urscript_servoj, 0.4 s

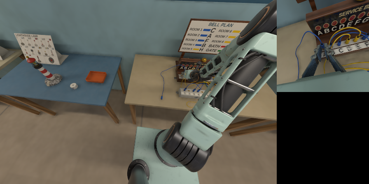R joints 31 40 6 117 140 26 16, 619 -185 91, 74 0 -68, 0 -100 0, 13. Torso joints 403. Base. Camera -11 144 686, 54 7 -84, 13 -99 0
servoj([0.5367, 0.7062, 0.0994, 2.0419, 2.4434, 0.4604, 0.2729])
rq_move(232)
set_torso([0.403])
set_base([0.000, 0.000, 0.0000])

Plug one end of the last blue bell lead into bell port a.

servoj([0.5285, 0.7265, 0.0915, 2.0325, 2.4523, 0.4692, 0.2652])
rq_move(255)
